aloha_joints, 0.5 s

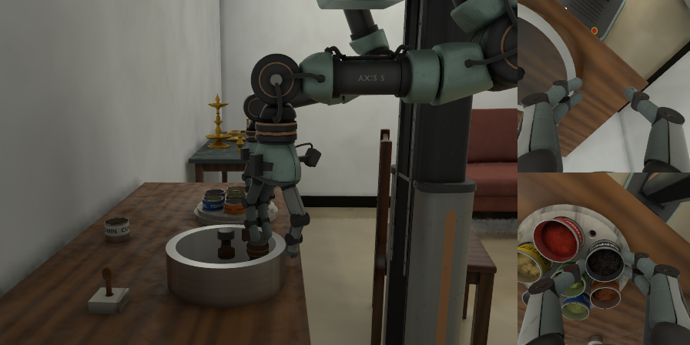R joints -30 0 108 1 -78 -119, 239 -236 61, 0 1 -100, -49 87 1, 46, tips 0 -32 145, 12 31 146, -12 31 147. L joints -33 11 123 9 -89 -54, 237 268 133, 0 -1 -100, -50 86 -1, 61, tips 0 40 145, 12 -39 146, -12 -38 146. Torso joints 931. Base. Camera 295 913 373, -5 -98 -21, -100 5 -1
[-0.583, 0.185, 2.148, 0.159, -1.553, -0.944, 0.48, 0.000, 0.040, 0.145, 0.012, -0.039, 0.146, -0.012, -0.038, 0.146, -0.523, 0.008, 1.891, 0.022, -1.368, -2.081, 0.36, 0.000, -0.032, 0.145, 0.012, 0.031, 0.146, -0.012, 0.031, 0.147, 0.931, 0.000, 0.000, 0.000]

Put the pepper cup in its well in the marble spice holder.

[-0.555, 0.171, 2.133, 0.150, -1.567, -0.971, 0.45, 0.000, 0.036, 0.145, 0.012, -0.035, 0.146, -0.012, -0.034, 0.146, -0.519, 0.008, 1.877, 0.022, -1.358, -2.082, 0.25, 0.000, -0.021, 0.143, 0.012, 0.022, 0.144, -0.012, 0.021, 0.145, 0.931, 0.000, 0.000, 0.000]
